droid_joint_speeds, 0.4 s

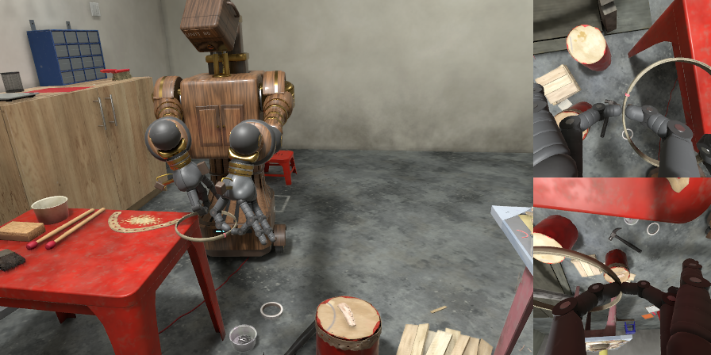R joints 71 -19 38 15 -108 -161, 701 57 552, -7 34 -94, -100 -8 5, 0, tips 0 -11 129, 23 89 140, 0 5 131, -23 77 145. L joints 70 -5 41 8 -93 72, 813 142 543, 28 -18 -94, -41 -91 5, 3, tips 0 13 130, 23 -103 129, 0 -8 131, -23 -103 129. Torso joints 250. Camera 1619 319 980, -94 -10 -34, -8 100 -5

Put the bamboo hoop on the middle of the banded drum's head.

[0.00, 0.00, 0.00, 0.00, 0.00, 0.01, 1.00, 0.000, 0.000, 0.000, 0.000, 0.000, 0.000, 0.000, 0.003, 0.004, 0.000, 0.000, 0.000, 0.00, 0.00, 0.01, 0.00, 0.00, -0.01, 1.00, 0.000, -0.031, -0.025, 0.000, 0.017, 0.012, 0.000, 0.049, -0.043, 0.000, 0.016, 0.014, 0.000]
